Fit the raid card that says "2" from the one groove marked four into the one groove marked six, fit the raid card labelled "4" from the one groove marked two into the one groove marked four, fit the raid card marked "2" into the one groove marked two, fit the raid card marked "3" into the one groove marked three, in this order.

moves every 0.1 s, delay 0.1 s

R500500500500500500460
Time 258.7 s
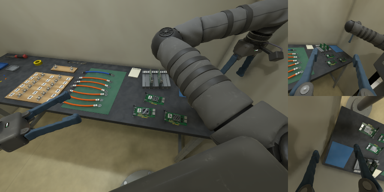C550 R598590353500600500406500466124e518544338 L443576303577507563563483424124e392627199

R499499507502500498460
R497497517506501494460
R495494534512502488500
R493492550519502482500
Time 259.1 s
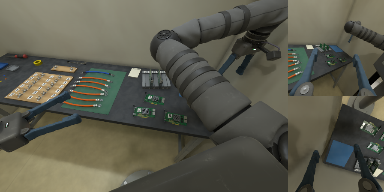C550 R597589360508599507406510467092e515549338 L443576303577507563563483425124e392627199

R493489563525498477460
R494486571528493475460
R494484575529485474460
R493482577529477473479e511582480
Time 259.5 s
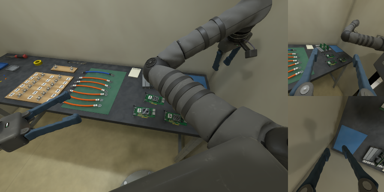C550 R596585378529590532413539469028e511573333 L443576303577507563563483425124e392627199

R488482573527470474500
R481481567524464474500
R472482558519460475500
R463483549515457476500
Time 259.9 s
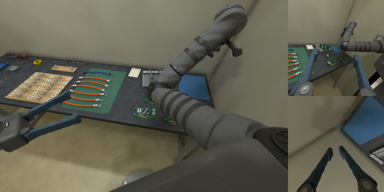C550 R590580400534568565442569457023e516593327 L443576303577507563563483425124e392627199

R454485540511456476500
R446487531507455476500
R437489525503456475500
R431491519500456474500e509512496
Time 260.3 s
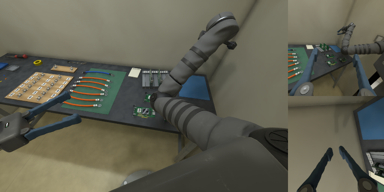C550 R574576411514556582486583446023e519600324 L443576303577507563563483425124e392627199

R428495516496458473500e509508499
R426499514493460472500e509504502
R426505511490463469500
R428513508489465466500
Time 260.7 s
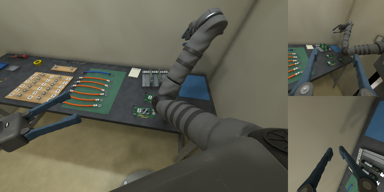C550 R550575416496560580536576445023e521602324 L443576303577507563563483425124e392627199

R434523501491468465500
R442535491493469464500
R453544479497472466500
R466551467500474469500e505548457
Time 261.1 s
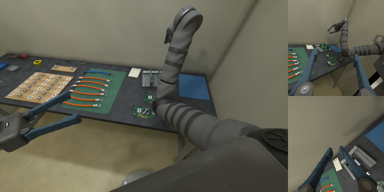C550 R531584414495568573577549460023e521607319 L443576303577507563563483424124e392627199

R477553459503475472500
R485554453505476474500
R491549454505479477500
R494542460505482481500
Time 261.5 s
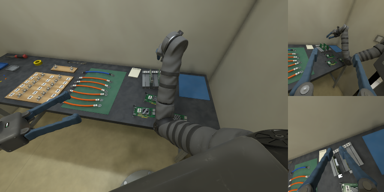C550 R525603399496565576597521487023e525625301 L443576303577507563563483424124e392627199

R497535466504485485500
R498531469503487487500
R498524476503490490500
R499515485502494493500
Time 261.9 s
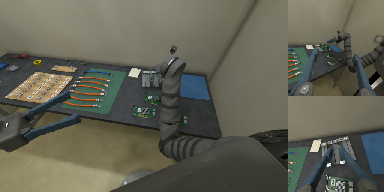C550 R524612389495563578600507501023e531634286 L443576303577507563563483424124e392627199

R499507493
hold
hold
hold
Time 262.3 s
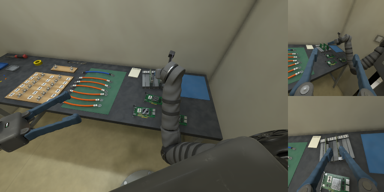C550 R524613388495562578600505502023e532636283 L443576303577507563563483425124e392627199

R501509503497500500500
R502518507495500501500
R502525511494500501500
R501526512494499500500
R500526511495499500500
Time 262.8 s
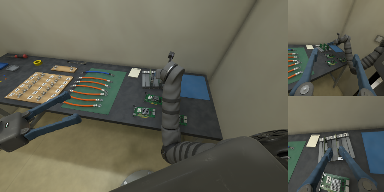C550 R525618391495566575600506502023e532636284 L443576303577507563563483425124e392627199

R499523510496499500500
R499516507497500500500
R499509504
hold
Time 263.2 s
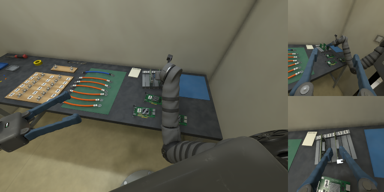C550 R524625394494569572600506503023e533635285 L443576303577507563563483425124e392627199

hold
hold
R500500500500500500477
hold
hold
